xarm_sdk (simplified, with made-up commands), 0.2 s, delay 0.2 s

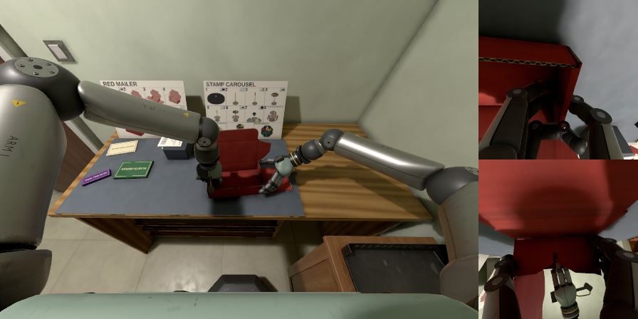R 537 -95 48, -7 78 -63, -99 -12 -3, 126, tips 0 -81 142, 23 59 146, 0 69 146, -23 77 144. L 524 122 46, 22 11 -97, -13 99 9, 5, tips 0 16 146, 23 -8 143, 0 -7 142, -23 24 90. Base. Head 0 48. Camera 132 -3 612, 67 0 -74, 0 -100 0
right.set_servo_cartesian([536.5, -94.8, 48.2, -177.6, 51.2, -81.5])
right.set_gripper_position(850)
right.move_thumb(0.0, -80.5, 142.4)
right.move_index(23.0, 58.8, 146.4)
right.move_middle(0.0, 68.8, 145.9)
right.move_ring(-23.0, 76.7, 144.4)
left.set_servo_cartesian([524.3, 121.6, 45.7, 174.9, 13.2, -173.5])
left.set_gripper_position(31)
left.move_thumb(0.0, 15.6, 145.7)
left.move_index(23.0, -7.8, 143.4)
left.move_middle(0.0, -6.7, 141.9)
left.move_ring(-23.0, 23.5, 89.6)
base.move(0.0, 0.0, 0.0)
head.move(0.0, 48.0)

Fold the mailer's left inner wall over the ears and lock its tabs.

right.set_servo_cartesian([537.2, -93.6, 47.7, -175.8, 51.1, -79.9])
right.set_gripper_position(783)
right.move_thumb(0.0, -67.2, 147.7)
right.move_index(23.0, 42.4, 147.6)
right.move_middle(0.0, 60.9, 147.6)
right.move_ring(-23.0, 76.6, 144.5)
left.set_servo_cartesian([521.1, 124.8, 33.3, 174.8, 12.2, -173.4])
left.set_gripper_position(0)
left.move_thumb(0.0, 13.6, 144.7)
left.move_index(23.0, -0.2, 140.1)
left.move_middle(0.0, 0.0, 139.3)
left.move_ring(-23.0, 21.2, 94.5)
